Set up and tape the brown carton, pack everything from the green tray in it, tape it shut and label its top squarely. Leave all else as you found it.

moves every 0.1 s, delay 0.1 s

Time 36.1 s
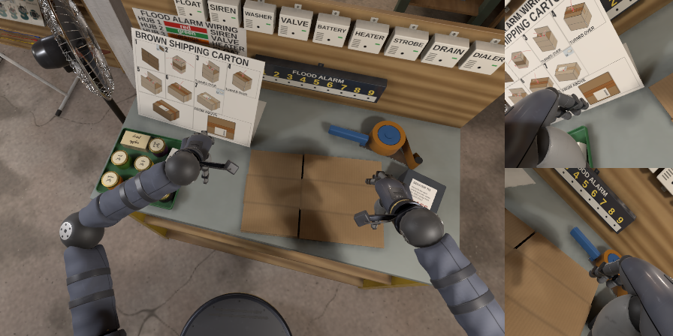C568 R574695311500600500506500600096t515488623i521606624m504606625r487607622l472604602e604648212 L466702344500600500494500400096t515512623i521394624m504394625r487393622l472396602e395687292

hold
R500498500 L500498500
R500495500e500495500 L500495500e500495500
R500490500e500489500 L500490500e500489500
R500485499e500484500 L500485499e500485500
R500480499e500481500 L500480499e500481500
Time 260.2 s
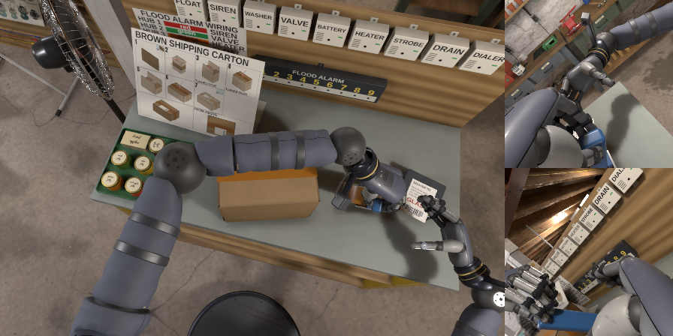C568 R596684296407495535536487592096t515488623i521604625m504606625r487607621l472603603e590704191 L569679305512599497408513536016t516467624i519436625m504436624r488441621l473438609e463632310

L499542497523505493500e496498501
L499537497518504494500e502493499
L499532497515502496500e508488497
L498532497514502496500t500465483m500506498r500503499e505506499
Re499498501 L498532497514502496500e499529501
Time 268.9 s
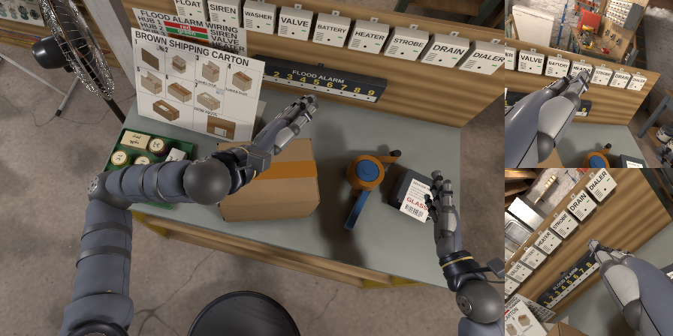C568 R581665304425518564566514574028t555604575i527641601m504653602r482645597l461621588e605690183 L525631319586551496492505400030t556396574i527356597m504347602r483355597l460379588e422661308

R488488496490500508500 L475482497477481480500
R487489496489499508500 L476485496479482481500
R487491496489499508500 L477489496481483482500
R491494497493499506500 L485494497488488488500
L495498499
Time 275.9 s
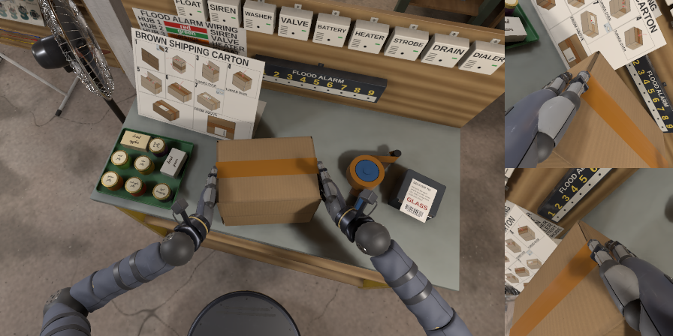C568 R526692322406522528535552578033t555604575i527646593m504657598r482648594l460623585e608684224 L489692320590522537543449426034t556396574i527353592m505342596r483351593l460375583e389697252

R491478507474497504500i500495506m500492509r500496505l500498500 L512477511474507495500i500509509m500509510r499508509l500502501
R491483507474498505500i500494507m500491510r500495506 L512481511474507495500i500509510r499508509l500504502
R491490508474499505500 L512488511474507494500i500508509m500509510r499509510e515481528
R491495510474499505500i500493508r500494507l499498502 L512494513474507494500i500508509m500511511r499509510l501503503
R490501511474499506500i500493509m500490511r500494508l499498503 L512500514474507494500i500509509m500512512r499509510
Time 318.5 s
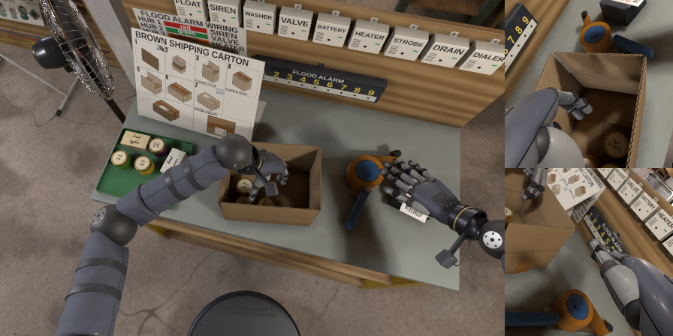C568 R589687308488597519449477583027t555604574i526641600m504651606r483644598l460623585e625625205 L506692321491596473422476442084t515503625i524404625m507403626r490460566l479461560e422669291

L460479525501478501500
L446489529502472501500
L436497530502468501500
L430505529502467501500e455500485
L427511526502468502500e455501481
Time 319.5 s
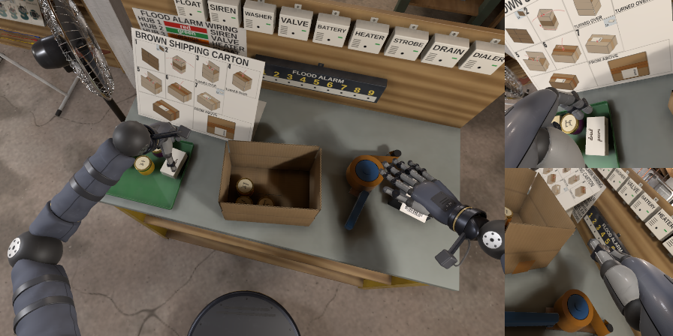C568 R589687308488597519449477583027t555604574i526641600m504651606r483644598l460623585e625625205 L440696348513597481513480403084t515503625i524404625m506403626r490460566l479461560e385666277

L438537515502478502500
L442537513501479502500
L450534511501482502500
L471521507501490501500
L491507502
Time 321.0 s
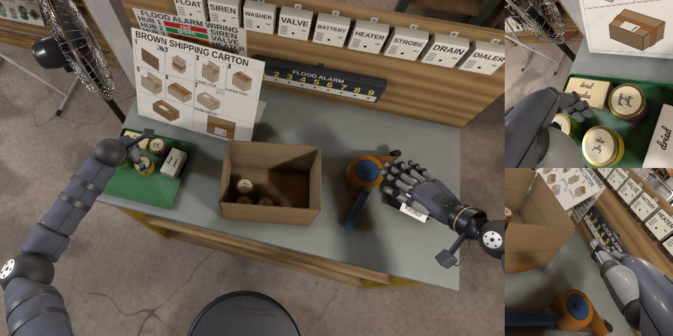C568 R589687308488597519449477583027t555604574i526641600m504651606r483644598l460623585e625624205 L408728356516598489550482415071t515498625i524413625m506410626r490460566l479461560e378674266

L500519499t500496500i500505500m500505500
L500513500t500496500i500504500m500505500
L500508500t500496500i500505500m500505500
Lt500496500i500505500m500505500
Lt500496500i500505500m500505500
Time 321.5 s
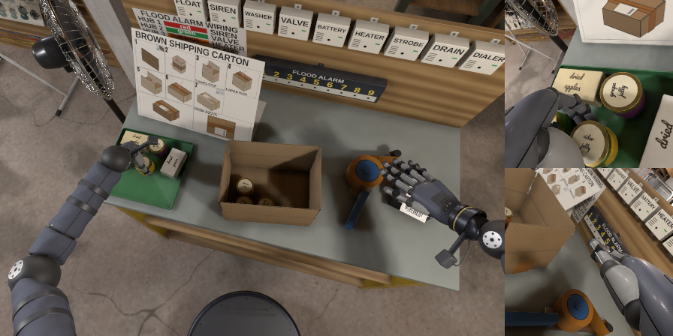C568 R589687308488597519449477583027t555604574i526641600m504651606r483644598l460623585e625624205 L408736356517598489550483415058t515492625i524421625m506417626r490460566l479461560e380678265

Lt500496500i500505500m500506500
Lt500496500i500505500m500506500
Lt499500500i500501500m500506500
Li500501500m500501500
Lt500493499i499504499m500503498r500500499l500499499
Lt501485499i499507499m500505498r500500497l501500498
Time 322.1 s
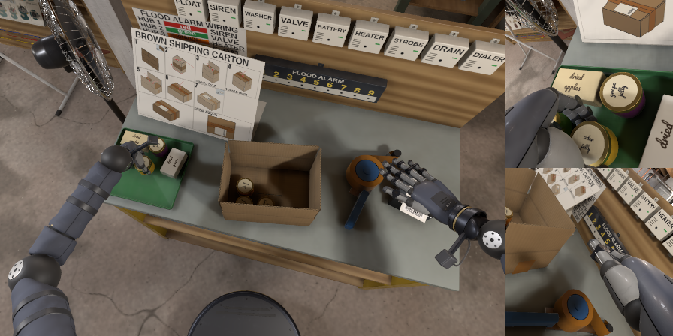C568 R589687308488597519449477583027t555604574i526641600m504651606r483644598l460623585e625624205 L408736356516598490550483415050t515490625i524425626m506424626r490460566l479461560e380678265

Lt502480498i499509499m500508498l501500497
Lt501482498i499509498r500500497l501500497
Lt501482497i499511498m500510498r500500497
L500497500r500500497l501500498
L500491500r500500497l500500498
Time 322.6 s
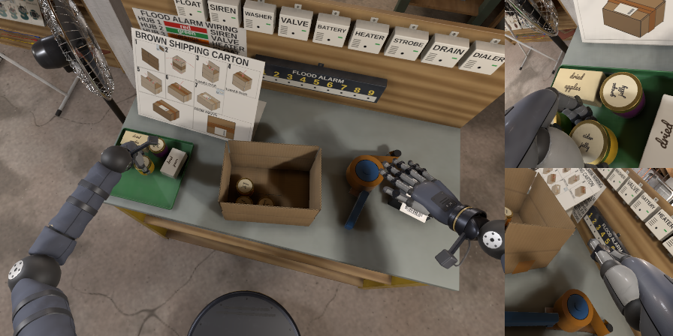C568 R589687308488597519449477583027t555604574i526641600m504651606r483644598l460623585e625624205 L408736356516598490550483415046t515486624i524426625m506424625r490460562l479461556e380678265

L502480500r500500497l500500498
L505468500500502500500
L513460500500506500500r500499497l500499498
L524457500500510500500
L534458499499514500500e504486514
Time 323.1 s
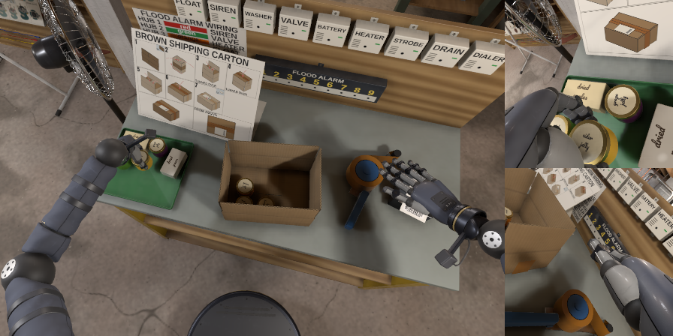C568 R589687308488597519449477583027t555604574i526641600m504651606r483644598l460623585e625624205 L411723356516598489546483413045t515486624i524426625m507425626r491460558l479461553e378674267

L543458499499518500500t502483498r499499499l500499499e508486517
L549458497499520500500e513487520
L554458495499522499500
L558460492499524498500r500499499l500499499
L562464490499525498500
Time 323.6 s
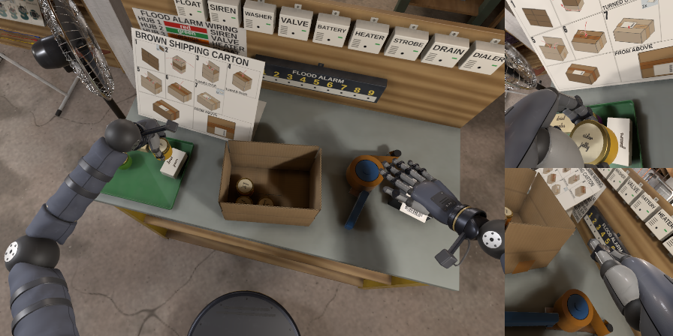C568 R589687308488597519449478583027t555604574i526641600m504651606r483644598l460623585e625625205 L435700354511598483515482403045t516486624i524426626m507425626r490458557l478459551e384667276

L564469488499525498500
L566473486499526497500
L567478484500526497500
L567484483501525498500e537492518
L566490481501525499500e539492516
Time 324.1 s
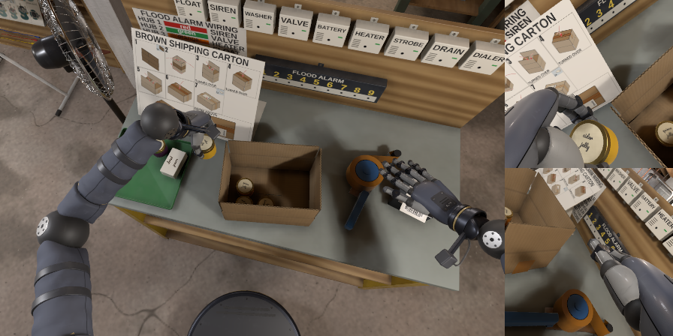C568 R589687308488597519449478583027t555604574i526641600m504651606r483644598l460623585e625625205 L470684347506597478467481408045t516486624i524426626m507425626r490458556l478458551e401663288

L563496481502525500500e539496512
L558502481502523501500e538498509
L550508483502520501500
L537517487502515501500
L521530492501509501500
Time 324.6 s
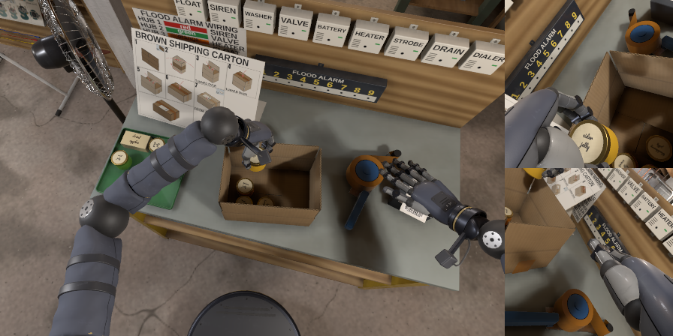C568 R589687308488597519449478583027t555604574i526641600m504651606r483644598l460623585e625625205 L502684337495598481430483431045t516486624i524426626m507425626r490458556l478458551e422660294

L509541496
L502547499
L500548500
L499549500
L500549499
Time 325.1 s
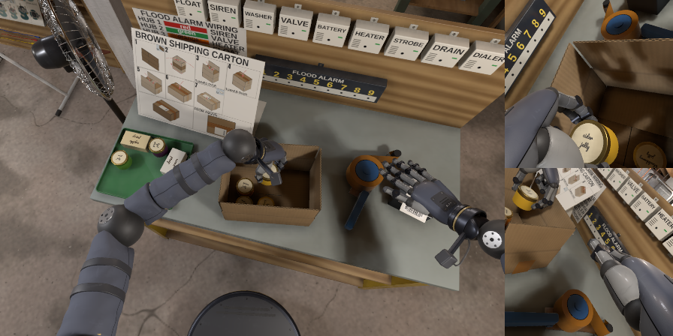C568 R589687308488597519449478583027t555604574i526641600m504651606r483644598l460623585e625625205 L508706335492598482425482437045t516486624i524426626m507425626r490458556l478458551e426671290

L500549499
L500543500e501514491
L499535500
L499525500
L500517499
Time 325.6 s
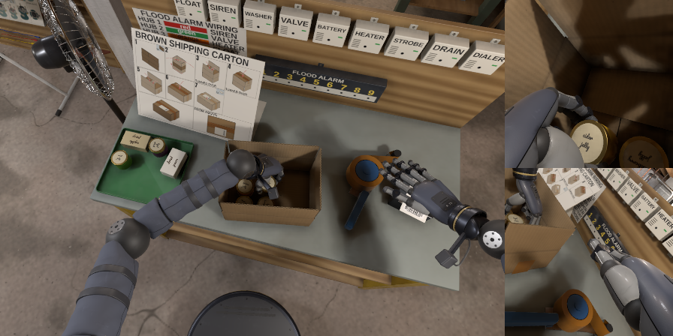C568 R589687308488597519449477583027t555604574i526641600m504651606r483644598l460623585e625625205 L508730335492598482425482436045t516486624i524426626m507425626r490458556l478458551e427680285

L500508500
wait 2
L500499499
hold
Lt500491499i499506499m500505499
Lt500499500i500501500m500501500
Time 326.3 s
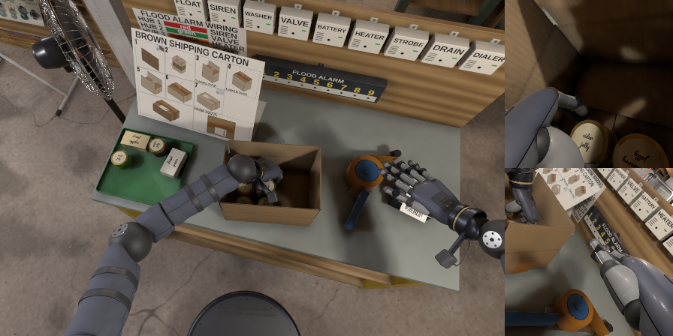C568 R589687308488597519449477583027t555604574i526641600m504651606r483644598l460623585e625625205 L508735335492598482425482436045t516486624i524426625m507425626r490458556l478458551e427682284

Lt500502500i500498500m500499500
Lt500502500i500497500m500497500
Lt500503500i500496500m500496500
Lt500507500i500490500m500491500r500501502l500501501
Lt500515500i500483500m500484500r500502506l501503503
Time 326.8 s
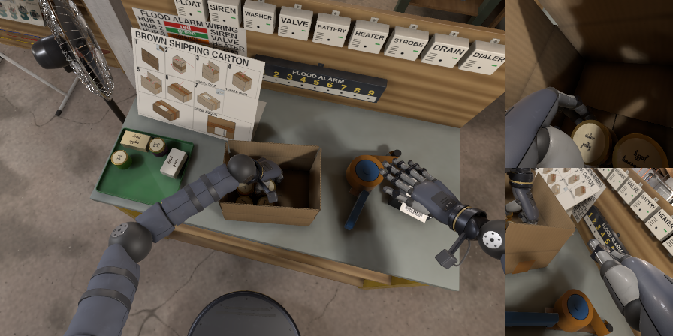C568 R589687308488597519449477583027t555604574i526641600m504651606r483644598l460623585e625625205 L508735335492598482425483436052t516489624i524423626m507422626r490458556l478458551e427682284

L500500500500501500500i500483500m500484500r500500505l500501504
Lt500508500m500490499r500501503l500501503
L500500500t500501500r500500502l500500505
Lr500500502
Li499500500r500500502l501500504
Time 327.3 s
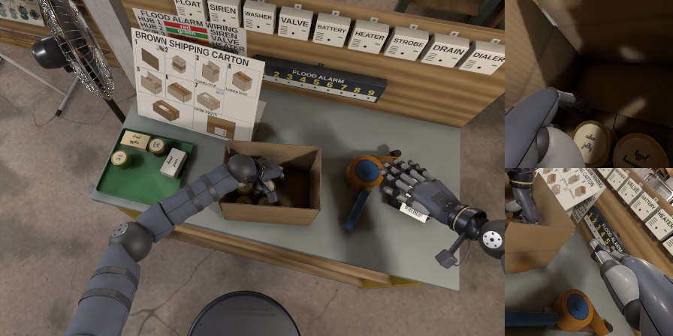C568 R589687308488597519449477583027t555604574i526641600m504651606r483644598l460623585e625625205 L508735335492598482424483437084t515503624i524404626m507404625r490459561l478460556e427682284

L500494500r500500502
L500484500r500500502
L499471500r500500502
L499459500
L500452500
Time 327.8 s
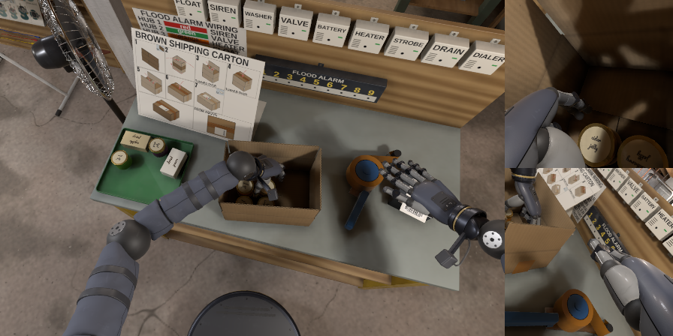C568 R589687308488597519449477583027t555604574i526641600m504651606r483644598l460623585e625625205 L508728335492598482424483437084t515503624i523403626m507404625r490459565l479460559e426680285

L500450500
L500450500r500500501
L500451500e500475512
L497453500500499500500
L492456502499497499500
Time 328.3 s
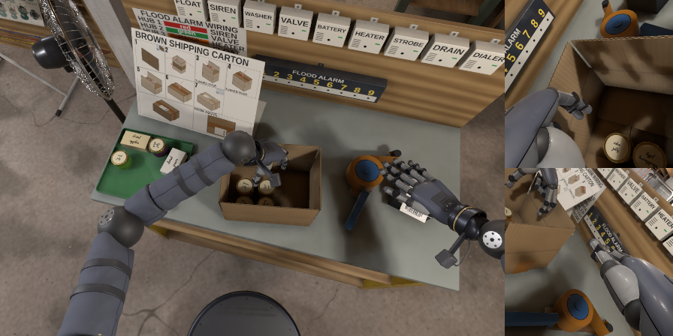C568 R589687308488597519449477583027t555604574i526641600m504651606r483644598l460623585e625625205 L508701335492598483424483437084t515503624i523403626m507404625r490459566l479460559e425669291

L480465505498492498500
L463477508497485497500
L447488512496480496500
L435496515496476496500
L429503517496474497500
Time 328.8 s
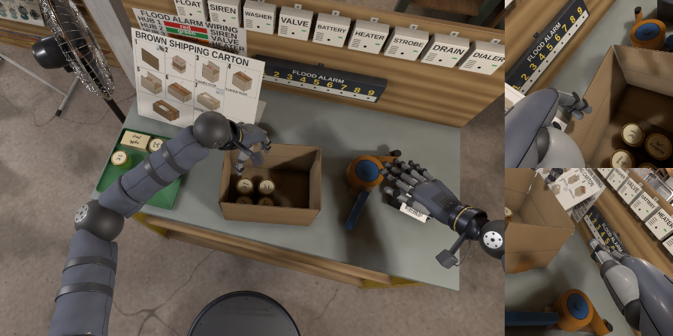C568 R589687308488597519449477583027t555604574i526641600m504651606r483644598l460623585e625625205 L494685338501598478439484423084t515503624i523403626m507404625r490459566l479460559e414664292

L427508518496473497500
L426512518496473497500e456503478
L424516519496474498500
L423520518497475500500
L424525517497476501500
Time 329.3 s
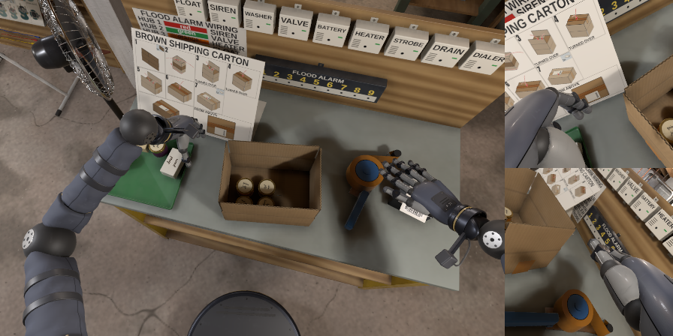C568 R589687308488597519449477583027t555604574i526641600m504651606r483644598l460623585e625625205 L454690348519595476483480404084t515503624i523403626m507404625r490459566l479460559e389666280

L426527516498476501500
L429528514498477501500
L432529512499479502500
L435529511499481503500e487499487
L438527510499482503500e490497491
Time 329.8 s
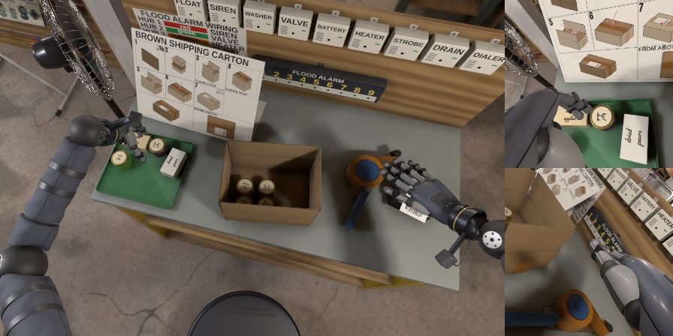C568 R589687308488597519449477583027t555604574i526641600m504651606r483644598l460623585e625625205 L414704357527595482525475406084t515503624i523403626m507404625r490459566l479460559e377668269

L441526509500483503500
L456520506500487502500
L479509502500494501500
hold
hold
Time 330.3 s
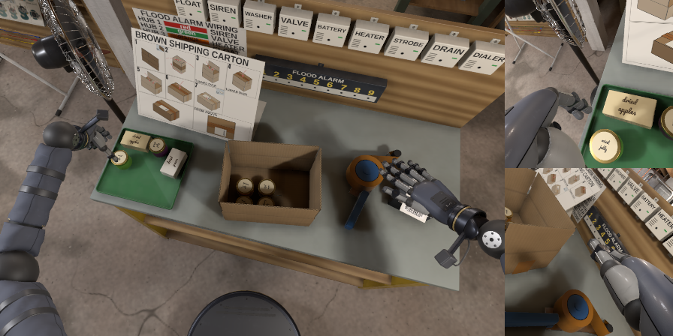C568 R589687308488597519449477583027t555604574i526641600m504651606r483644598l460623585e625625205 L388716361528595488549475416084t515503624i523403626m507404625r490459566l479460559e374668266

hold
hold
L500514500t500496500i500503500m500504500
L500527500t500495500m500505500
L500532500i500503500m500505500
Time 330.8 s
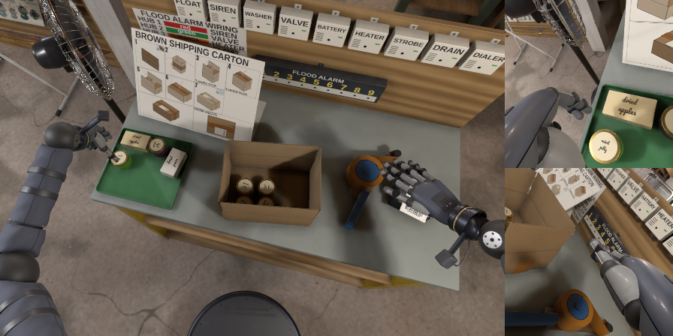C568 R589687308488597519449477583027t555604574i526641600m504651606r483644598l460623585e625625205 L389718361527595488549476416082t516502624i523404626m507405625r490459566l479460559e374669266

L500529500t499495500i500503500m500505500
L501526500t499495500i500503500m500505500
L500521500i500503500m500505500
L500515500t500496500i500503500m500505500
L500511499t500496500i500503500m500505500
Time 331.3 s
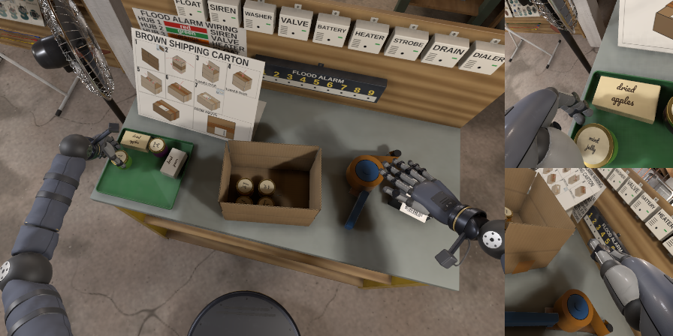C568 R589687308488597519449477583027t555604574i526641600m504651606r483644598l460623585e625625205 L389733361527595488549476416068t515494624i523409626m507413625r490459566l479460559e378674266

Lt500496500i500503500m500505500
Lt500496500i500503500m500505500
Lt500496500i500503500m500505500
Lt500501500i500503500m500505500
Li500504500m500505500
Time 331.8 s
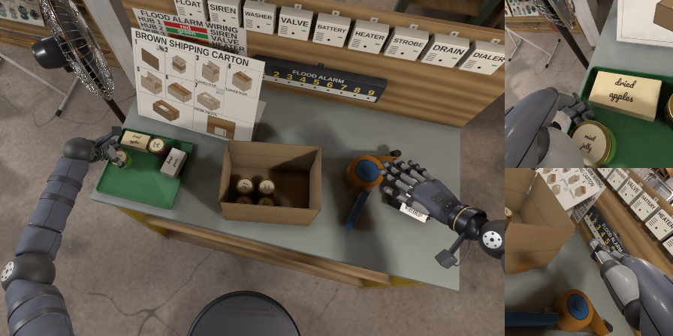C568 R589687308488597519449477583027t555604574i526641600m504651606r483644598l460623585e625625205 L389736361527595488549476416056t515489625i523414626m507421625r490459566l479460559e378675266

Lm500499500
L500500500i500504500
Li501504500m500498500
Li501504500
Li500505500
Li500505500
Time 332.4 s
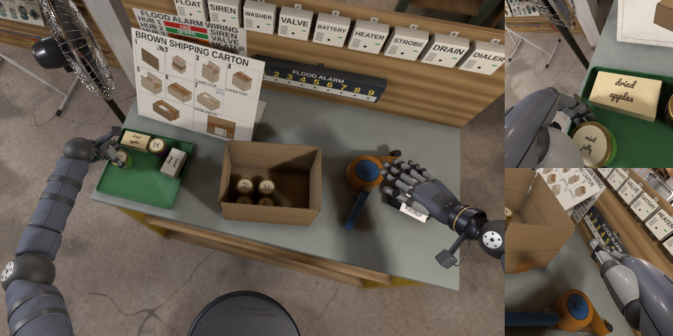C568 R589687308488597519449477583027t555604574i526641600m504651606r483644598l460623585e625625205 L389736361527596488549476416055t515491624i524421626m507421625r490459566l479460559e378675266

L500499500i500506500
L500494500i500506500
L500487500t500499500i500502500m500501500
L503475499500501500500t501492500i499503499m500504499r500500499l500500499
L509465498500502500500t501484499i499505499m500507499r500500497l500500497
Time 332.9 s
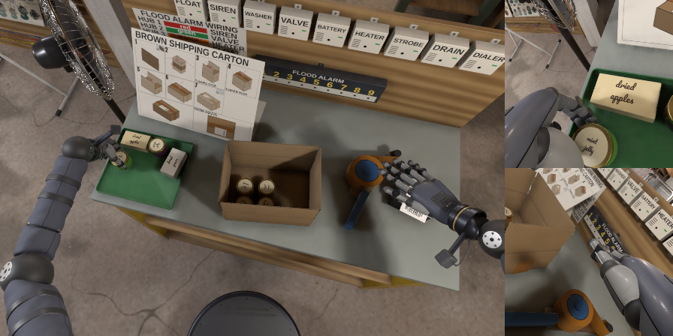C568 R589687308488597519449477583027t555604574i526641600m504651606r483644598l460623585e625625205 L389733361527596488549476416052t515492625i524427626m507421625r490459566l479460559e377674266

L522463495499505498500t501481498i499510498m500510498
L534465492499509497500t501484497i499510498m499510498r500500497
L544466489499512497500t499498501i501503501m500503501r500500502l500501502e497491503
L533477491499510498500t499501502i501500502m500502502
L513491496t499502502i501501502m500502502
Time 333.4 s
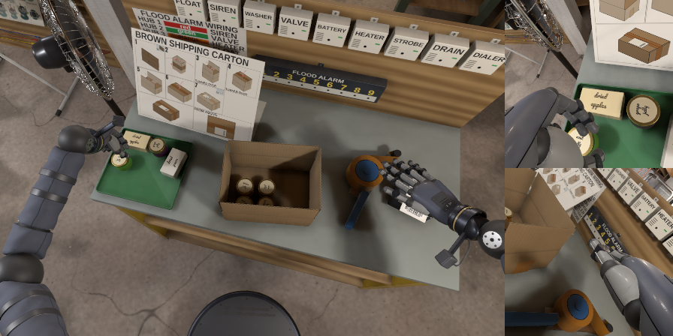C568 R589687308488597519449477583027t555604574i526641600m504651606r483644598l460623585e625625205 L403714357528595484537474411021t516471623i523438624m506433624r490460563l479461557e374670266

Lt500496500i500505500m500504500
Lt500494500i500507500m500505500
L500500500500500500500t500494500i500507500m500505500
Lt500495500i500507500m500505500
Lt500495500i500507499m500505500
